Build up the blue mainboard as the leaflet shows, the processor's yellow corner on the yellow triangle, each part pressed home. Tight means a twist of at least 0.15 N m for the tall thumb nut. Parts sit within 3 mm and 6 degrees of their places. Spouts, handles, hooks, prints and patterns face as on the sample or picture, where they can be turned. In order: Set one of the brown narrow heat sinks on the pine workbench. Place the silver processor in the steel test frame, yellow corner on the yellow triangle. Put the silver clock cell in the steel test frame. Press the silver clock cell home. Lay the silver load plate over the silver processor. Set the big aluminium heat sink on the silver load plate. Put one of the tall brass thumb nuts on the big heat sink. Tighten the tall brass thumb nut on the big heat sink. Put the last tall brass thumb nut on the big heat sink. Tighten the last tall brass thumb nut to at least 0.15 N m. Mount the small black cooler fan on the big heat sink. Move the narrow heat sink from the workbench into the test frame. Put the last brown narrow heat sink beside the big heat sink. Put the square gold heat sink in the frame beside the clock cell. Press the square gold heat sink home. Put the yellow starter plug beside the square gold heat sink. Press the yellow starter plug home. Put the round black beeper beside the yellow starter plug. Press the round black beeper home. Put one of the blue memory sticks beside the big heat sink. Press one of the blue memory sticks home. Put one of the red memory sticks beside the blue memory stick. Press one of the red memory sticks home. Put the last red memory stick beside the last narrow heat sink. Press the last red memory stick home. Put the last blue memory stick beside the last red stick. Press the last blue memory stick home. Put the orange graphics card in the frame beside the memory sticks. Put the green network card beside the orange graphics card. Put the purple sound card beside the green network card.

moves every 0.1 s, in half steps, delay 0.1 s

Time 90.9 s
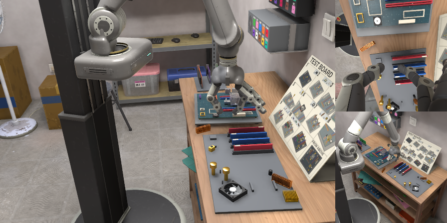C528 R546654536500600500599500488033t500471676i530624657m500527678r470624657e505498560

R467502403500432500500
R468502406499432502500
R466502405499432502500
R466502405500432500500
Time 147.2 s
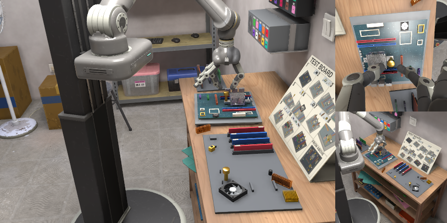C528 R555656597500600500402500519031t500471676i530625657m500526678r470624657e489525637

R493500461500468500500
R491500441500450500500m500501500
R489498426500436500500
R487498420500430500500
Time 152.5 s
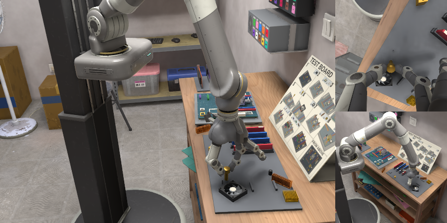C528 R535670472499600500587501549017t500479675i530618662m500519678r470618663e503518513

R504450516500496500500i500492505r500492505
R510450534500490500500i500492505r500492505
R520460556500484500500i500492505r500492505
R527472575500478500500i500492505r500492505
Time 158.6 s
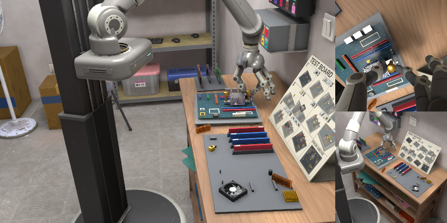C528 R579662595500600501582501442016t500479675i530595676m500518677r470595676e515518602

R499500497500506500500
hold
hold
hold
R499500497501494503500t500516493m500475489
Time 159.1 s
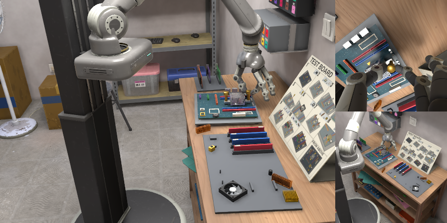C528 R579662595500600501578501437016t500479675i530595676m500518677r470595676e514518603

R499498497501490503500t500506498m500491497
R498496499500488500500t500499500m500501500
R498492499500478500500t500498500m500502500
R498494499500442500500t500497500m500503500
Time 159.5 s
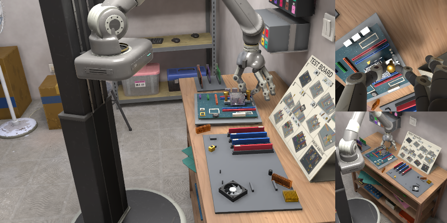C528 R579661595499600501581501441018t500478676i530595676m500519678r470595676e514518603

R500498500500408500500t500496500m500503500
R500500500500394500500i500502499m500503500r500502499
R499498502500392500500i500505498r500505497e509492461
R499498502500392500500i500515492m500502500r500516491
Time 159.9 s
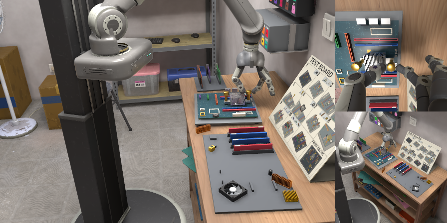C528 R579661595499600500600501498026t500474676i530595676m500523678r470595676e516516595

R500500500501392498500t500499500i500517491r500517490
R501500498503392499500t500499500i500516490r500516490
R501500498502392501500i500514490r500513491
R500500500500392500500i500512491r500511492e507500465
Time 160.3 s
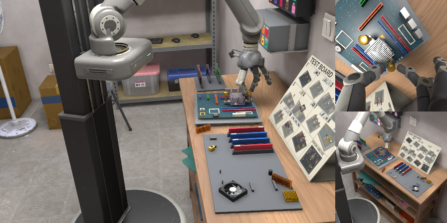C528 R579661595499600500568500574029t500473676i530612667m500525678r470612667e518514585

R499500502500394500500r500508493
R499500502500394500500i500504496r500505496
R502500497502392501500i500501499
R499500497502392501500i500501499
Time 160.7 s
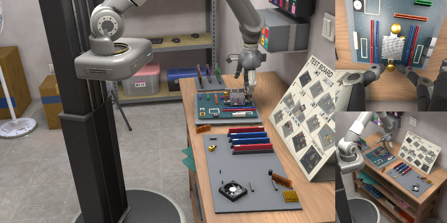C528 R579661595499600500490500600029t500473676i530624658m500525678r470623658e520515577

R501500498503398499500i500504496
R500504500501420498500
R500506500500448500500
R499504502500476500500
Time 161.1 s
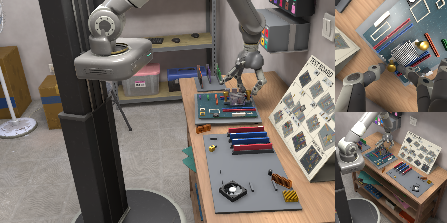C528 R579661595500600500424499566029t500473676i530622659m500525678r470625657e522516568

R500502500500494500500
hold
hold
R500500500500504500500t500504500i500503497m500496500
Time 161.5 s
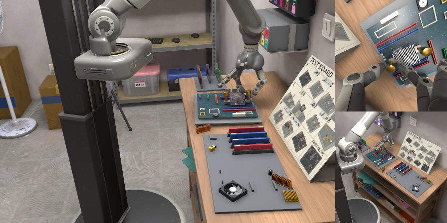C528 R579662595499600500417499556029t500473676i530622660m500525678r470625657e522517567

R500500500500508500500t500512500m500488500
R500498500500512500500t500505499i500502498m500492498r500499501
R500498500500522500500t500502500i500504497m500499500r500500499e498496515
R499500502500552500500t500506497i500503498m500489495r500499501
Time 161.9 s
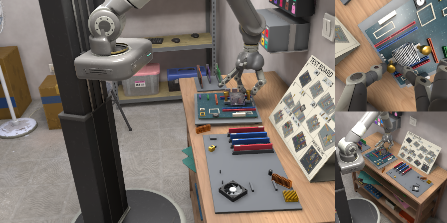C528 R579662595499600500422499563019t500478676i530621661m500520679r470624657e522517568

R500500500500582500500t500515494i500499501m500476490r500496503
R498500499500594500500t500523490i500493506m500465483r500494505
R499498497498594499500i500490508r500491507
R499498497497594501500i500490507m500467484r500492506
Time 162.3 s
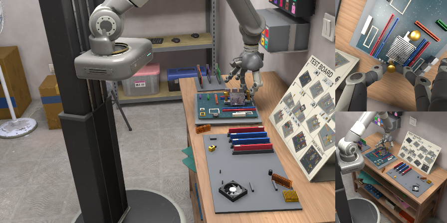C528 R579662595499600501465499594016t500479675i530621661m500518677r470620661e521516573

R498498499499596502500i500492506r500492506
R499498497500596500500i500493505r500492505e491498542
R499498497498594499500i500492505r500492505
R498498499497594501500i500497502
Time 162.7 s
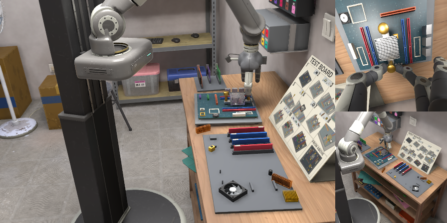C528 R579662595499600501546500589016t500480675i530609670m500519677r470608670e519515584

R499498497499594502500i500499500r500494504
R499498497500594500500i500498501r500494503
R498498499498594499500
R498498499497594501500i500496502r500499500
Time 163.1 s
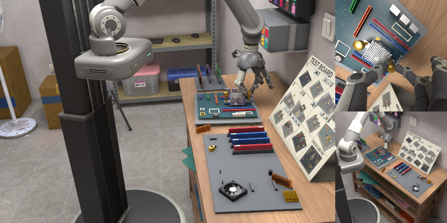C528 R579662595499600501590500543016t500480675i530605672m500519677r470602673e518516590

R499498497499594502500r500497501
R499498497499594502500
R499498497499590502500i500497501r500496502e488512547
R499498497500570500500
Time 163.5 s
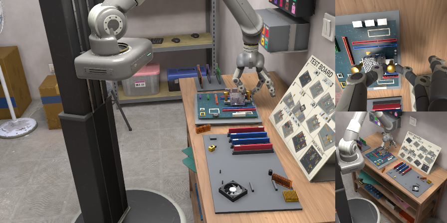C528 R579662595499600500596501471016t500480675i530601674m500518677r470598675e516517599

R498498499498544499500i500496502r500497501
R499498497500522500500i500496502
hold
hold
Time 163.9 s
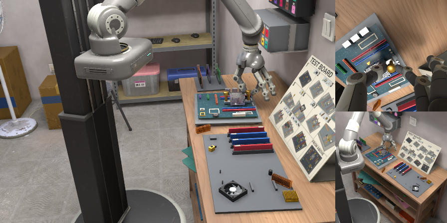C528 R579662595500600500578500437016t500479675i530597675m500518677r470594676e514519605

R498498499499494502500t500516493m500475489
R498496499499492502500t500506498i500501500m500491497
R499494497500488500500t500499500m500501500
R498490499500478500500t500498500m500502500
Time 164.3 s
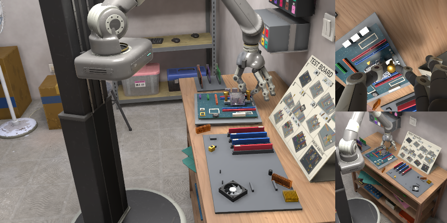C528 R579662595499600500579501439017t500479675i530596676m500519678r470594676e514519605

R497492501500444500500t500497500m500503500
R499496502500408500500t500496500m500503500
R500500500500394500500t500497500m500503500
R500500500500392500500
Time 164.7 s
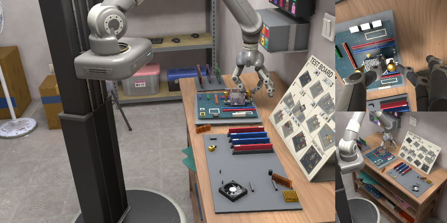C528 R579661595500600499599500488025t500475676i530597676m500523678r470594676e516516597

R500500500502392501500t500499500i500513492r500514493
R500500500501392503500t500499500i500520488m500501500r500517491
R500498500500392500500t500499500i500520487m500501500r500517490
R499498502500394500500t500499500i500514490r500516489e505498464
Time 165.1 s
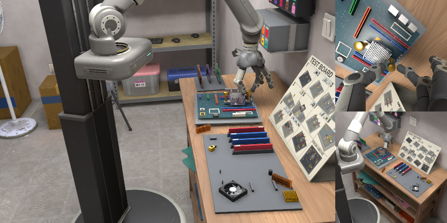C528 R579661595499600499582501558028t500474676i530607670m500524678r470605671e518515589

R500500500502394501500t500499500r500514490
R500500500502392501500i500508493r500511492
R501500498500392500500i500505496
R499500497500394500500i500504496r500502498
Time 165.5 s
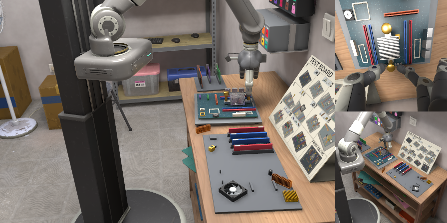C528 R579661595500600500500500600030t500473676i530622660m500525678r470624658e520515577

R500500500502394501500e508504463
R500500500502398501500r500502498
R500504500500420500500r500503497
R500508500500446500500
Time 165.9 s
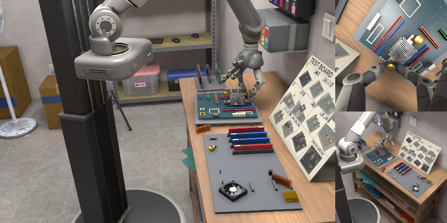C528 R579661595500600500435500576030t500472676i530624657m500525678r470622659e521515571

R500506500500474500500
R501500498500494500500
hold
hold
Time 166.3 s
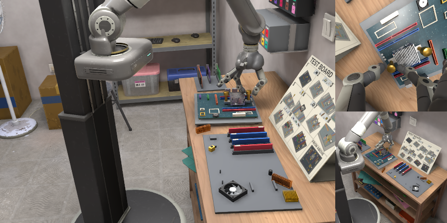C528 R579662595500600500417500557030t500472676i530624657m500525678r470622659e522517568

R500500500500504500500t500504500m500496500r500502498
R500500500500508500500t500512500m500488500
R499500502500514500500t500506498i500498502m500492497r500502498
R499500502500522500500t500502500i500501500m500498500r500503497
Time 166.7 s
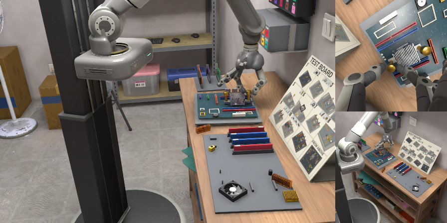C528 R579662595500600500419500559023t500476676i530625657m500522678r470621660e522517568

R500500500500552500500t500506497i500498502m500489496r500502498
R500500500500582500500t500516494i500494505m500477491r500499501
R500500500498592499500t500523490i500491507m500466483r500496504
R500498500498594499500i500492506r500493505
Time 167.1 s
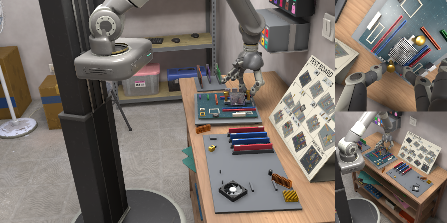C528 R579662595499600500448500586017t500478675i530621660m500519678r470620661e521516572

R498498499500594500500i500495504r500492506
R498498499500594500500i500498502r500492506e491496542
R498498499498596499500i500499500r500492505
R498498499498596499500
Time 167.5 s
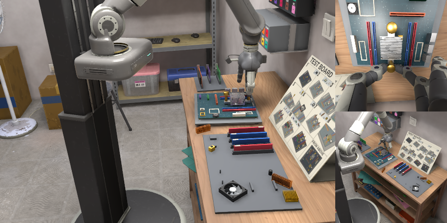C528 R579662595499600500519500598016t500479675i530610669m500518677r470612667e520515580

R498498499500594500500i500497501r500497502
R498498499500594500500i500494504r500495503
R498498499498594499500i500492505
R498498499498594499500i500493504r500497501
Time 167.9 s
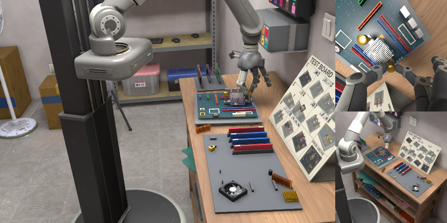C528 R579662595500600500581500559016t500479675i530606671m500518677r470606672e518515589

R498498499500594500500i500498501r500498501
R498498499500594500500i500499500r500498501
R498498499499594502500i500499500r500496502e487512548
R498498499500590500500
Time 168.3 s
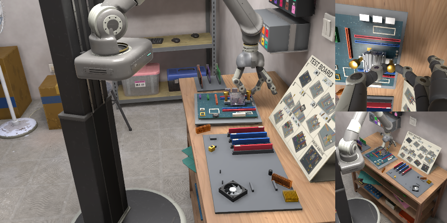C528 R579662595500600500599500489016t500479675i530600674m500518677r470601674e516517597

R498498499500570500500i500497501
R498498499500544500500i500496501r500498501
R499498502500520500500
hold
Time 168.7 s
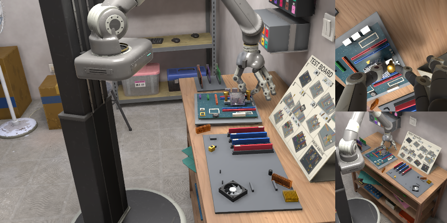C528 R579662595500600500579500439016t500479675i530597675m500518677r470598675e514519605

hold
R499498502500496500500t500516493m500475489
R497496501500492500500t500506498m500491497
R498494499500488500500t500499500m500501500
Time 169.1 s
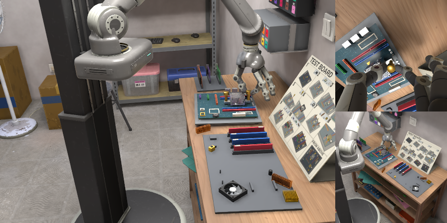C528 R579662595500600500579500438016t500479675i530595676m500518677r470597676e514519605

R500492500499480502500t500498500m500502500
R500492500499444502500t500497500m500502500
R499496502502408501500t500496500m500503500
R498500499502394501500i500502499m500503499r500502499
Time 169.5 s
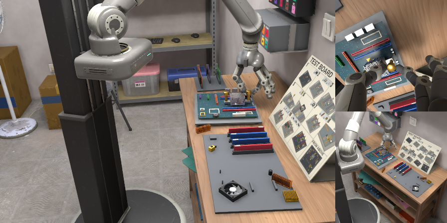C528 R579661596500600499595500468023t500476675i530595676m500522678r470597676e515517599

R499500497500392500500t500498500
R500500500500394500500t500499500i500512494m500502500r500512493
R500500500502394501500t500499500i500516491r500516490e510496460
R501500498502392501500i500521488r500520487
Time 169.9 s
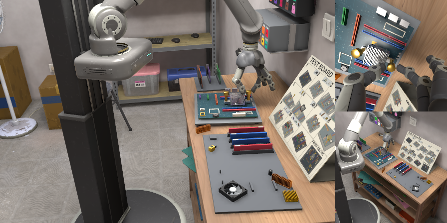C528 R579661595500600499592500539027t500474676i530598674m500524677r470600674e517515592

R501500498500392500500t500499500i500517488r500516489
R500500500500394500500t500499500i500512491r500511491
R500500500502394501500i500505495
R498500499502392501500i500503497r500504496
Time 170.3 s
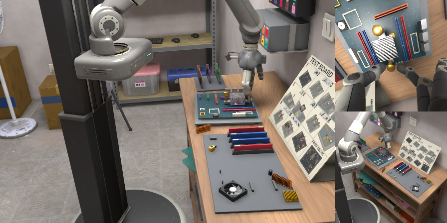C528 R579661595500600500532500595029t500473676i530619662m500525678r470621660e519514582

R498500499500392500500i500505496r500503497
R500500500500394500500i500503497
R500500500500398500500e508506467
R500504500500420500500i500505496r500503497
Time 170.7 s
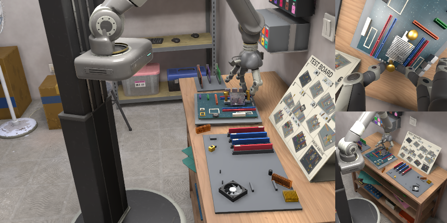C528 R579661595500600500450500587029t500473676i530620661m500525678r470619662e521515572

R500506500500448500500i500508493
R500504500500476500500r500503497
R500502500500494500500i500504496r500507494
Rr500507494
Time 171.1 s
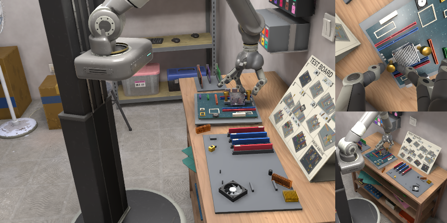C528 R579662595500600499418500557029t500473676i530625657m500525678r470618663e522517568

Rr500508493
Rt500504500m500496500r500503497
R500498500500504500500t500512500m500488500
R500498500500506500500t500505499i500498502m500492498r500499501
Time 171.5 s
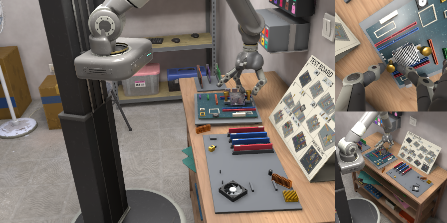C528 R579662595500600499418500557028t500473676i530625657m500525678r470625657e522517568

R500500500500512500500t500500501i500500501m500498500r500500499
R500500500500524500500t500506497i500498502m500490496r500498502
R500500500500552500500t500516494i500494505m500477491r500495504
R500500500500582500500t500524490i500492507m500467484r500494505
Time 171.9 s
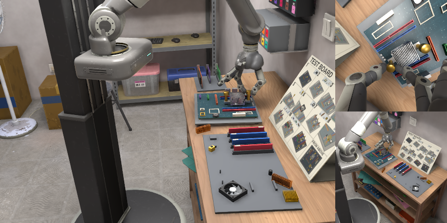C528 R579662595500600499425500566020t500477676i530625657m500519678r470622659e522516569

R498498499500594500500i500492506r500492506
R498498499500594500500i500494504m500468484r500493505
R498498499500594500500i500494504r500495503e491496542
R498498499500594500500i500492505r500499501
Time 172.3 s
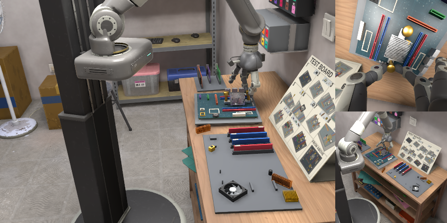C528 R579662595500600500483500599016t500479675i530613667m500518677r470610669e521515576

R498498499498594499500i500492505m500467484
R498498499498596499500i500492505r500503498
R498498499500596500500
R498498499500594500500i500496502
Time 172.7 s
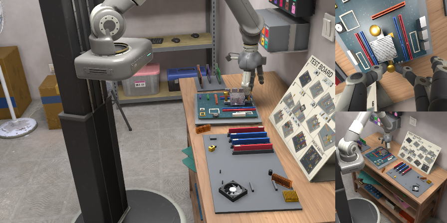C528 R579662595500600500562500579016t500479675i530603673m500518678r470607671e518515587

R497498501499594502500
R497498501499594502500
R497498501498594499500i500497501e488506547
R497498501498594499500
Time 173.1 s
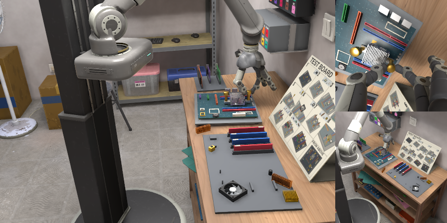C528 R579662595499600500597501526016t500479675i530600674m500518678r470606672e517516593

R497498501500594500500i500497501
R499498502500590500500i500496501
R499498502500568500500
R499498502500544500500
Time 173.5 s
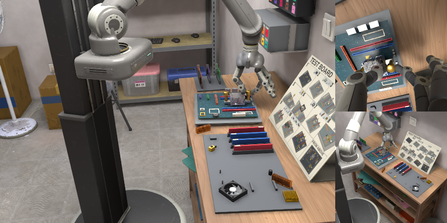C528 R579662595500600500586500449016t500479675i530595676m500518678r470606672e514518603

R499498502500522500500
hold
hold
R499498502500496500500t500516493m500474488r500502499
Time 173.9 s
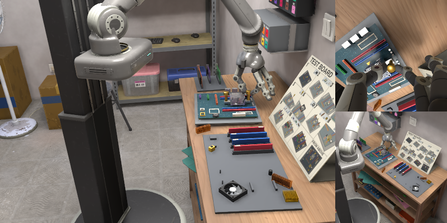C528 R579662595500600500578500437016t500479675i530594676m500518678r470606672e514519605

R499498502500492500500t500506498m500491497r500501500
R499494502502486501500t500499500m500501500
R499490502502476501500t500498500m500502500
R500492500500444500500t500496500m500502500e501490482
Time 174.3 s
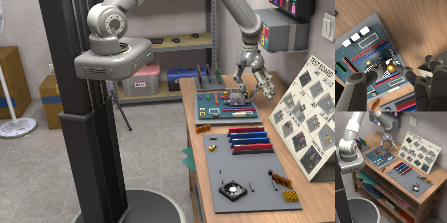C528 R579661595500600500582500443020t500478676i530594676m500521678r470606672e514518603

R499496497500410500500t500495500m500502500e506490466
R499500497500394500500t500495500i500514493m500504500r500508494
R500500496502392501500t500497500i500517491r500507495
R501498498502392501500i500521488r500514490
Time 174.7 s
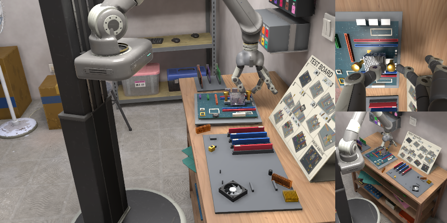C528 R579661595500600500600500498026t500474676i530596675m500523678r470606672e515516597

R500500500500392500500i500515490r500512491
R500500500500394500500i500512491
R500500500500394500500i500509493
R501498498500392500500i500506495r500505496e509498461
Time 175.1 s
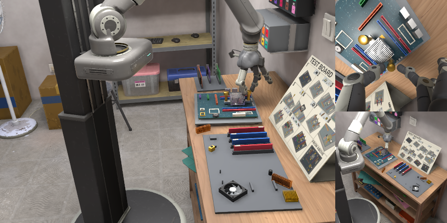C528 R579661595500600500568500573030t500473676i530618662m500526678r470616665e518515586

R500498500500392500500r500505496
R500500500502394501500i500501499r500505496
R498502499502394501500r500505495
R501500498500392500500r500504496
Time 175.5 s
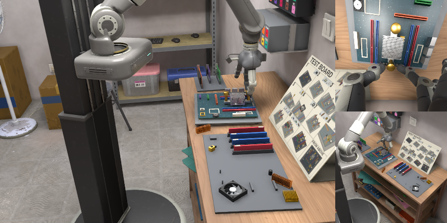C528 R579661595499600500491500600030t500473676i530624657m500526678r470620661e520515577

R500500500500398500500r500504496e505506468
R499504502500422500500
R499508502500448500500
R499504502502474501500
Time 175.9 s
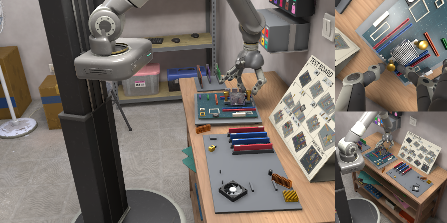C528 R579661595500600500425500567030t500473676i530625657m500526678r470621661e521516569

hold
R500500500501500498500
R500500500
hold
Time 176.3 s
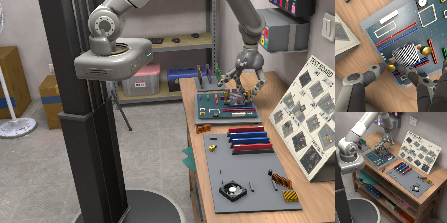C528 R579662595500600500418500557030t500473676i530625657m500526678r470621660e522517568

hold
hold
R499500497
hold
hold
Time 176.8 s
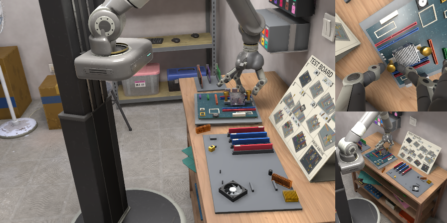C528 R579662595500600500418500557030t500473676i530625657m500526678r470621660e522516567

hold
R500500500499504502500t500504500m500495500r500504496
R500500500499506502500t500512500m500488500
R500500500500512500500t500505499i500498502m500491498r500503497
